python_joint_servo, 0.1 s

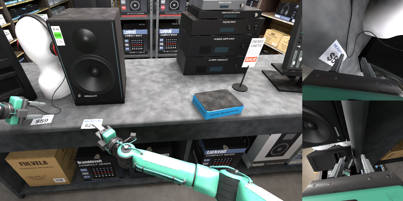R joints 44 7 -73 80 -42 -24 -4, 670 193 3, 74 67 -4, -2 -4 -100, 50. L joints 39 38 -7 68 -105 68 43, 774 464 49, 65 -49 -58, 47 -33 82, 50. Torso joints 556. Camera 142 -5 561, 79 -7 -61, -9 -100 0
right.servo_j([0.769, 0.125, -1.281, 1.399, -0.735, -0.420, -0.073])
right.gripper.move(0.050)
left.servo_j([0.673, 0.667, -0.114, 1.179, -1.834, 1.183, 0.743])
left.gripper.move(0.050)
torso.move(0.556)

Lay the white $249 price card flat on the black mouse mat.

right.servo_j([0.707, 0.093, -1.193, 1.348, -0.899, -0.352, -0.005])
